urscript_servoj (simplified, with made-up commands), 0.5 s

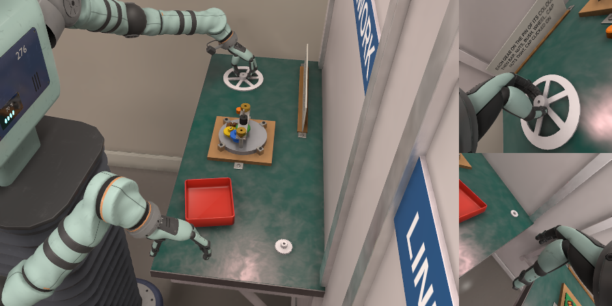R joints 17 14 -22 125 49 -118 58, 408 -114 163, 0 0 -100, 96 26 0, 81, tips 13 -10 103, 18 89 104, 3 90 105. L joints 8 55 12 42 97 -56 -37, 364 689 19, 0 0 -100, -99 -10 0, 20, tips 13 -23 104, 20 -55 106, 5 -55 105. Torso joints 334. Base. Camera 614 -592 928, -16 70 -70, 97 23 1
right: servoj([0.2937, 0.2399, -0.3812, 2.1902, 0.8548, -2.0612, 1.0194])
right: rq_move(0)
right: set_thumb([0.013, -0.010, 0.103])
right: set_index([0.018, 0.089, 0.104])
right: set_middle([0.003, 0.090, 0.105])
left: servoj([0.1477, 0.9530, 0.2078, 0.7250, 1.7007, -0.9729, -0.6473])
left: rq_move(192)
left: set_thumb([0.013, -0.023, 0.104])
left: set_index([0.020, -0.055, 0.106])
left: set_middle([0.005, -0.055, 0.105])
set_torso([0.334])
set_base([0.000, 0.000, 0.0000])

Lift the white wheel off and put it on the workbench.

left: servoj([0.1459, 0.9582, 0.2085, 0.7315, 1.7053, -0.9839, -0.6425])
left: rq_move(167)
left: set_thumb([0.012, -0.018, 0.105])
left: set_index([0.020, -0.058, 0.106])
left: set_middle([0.005, -0.059, 0.105])
